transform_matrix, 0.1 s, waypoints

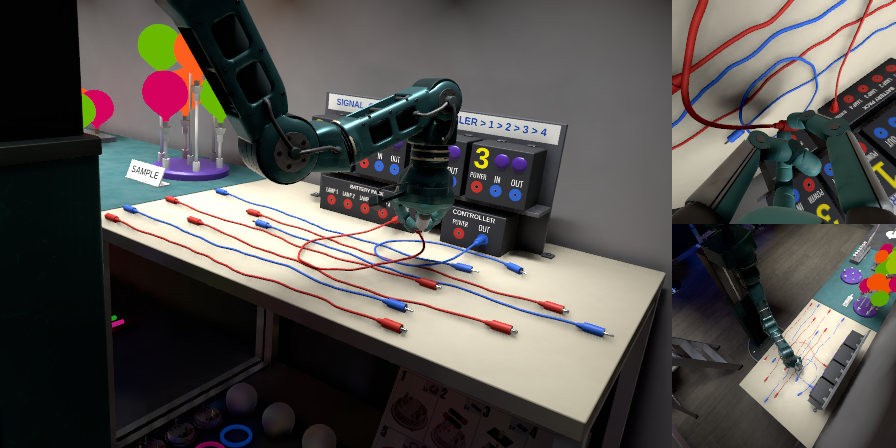R 530 -155 69, 52 27 -81, 69 43 58, 21, tips 0 30 107, 11 7 150, -11 7 150. Base. Camera -373 -567 367, 80 52 -29, 56 -82 8
matrix: -0.510 0.686 0.518 0.530 0.859 0.434 0.271 -0.155 -0.039 0.584 -0.811 0.069; gripper: 0.021; thumb: 0.000 0.030 0.107; index: 0.011 0.007 0.150; middle: -0.011 0.007 0.150
base: 0.000 0.000 0.000

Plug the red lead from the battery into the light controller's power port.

matrix: -0.299 0.763 0.573 0.556 0.954 0.258 0.154 -0.160 -0.030 0.593 -0.805 0.072; thumb: 0.000 0.029 0.106; index: -0.011 -0.006 0.134; middle: 0.011 -0.006 0.134
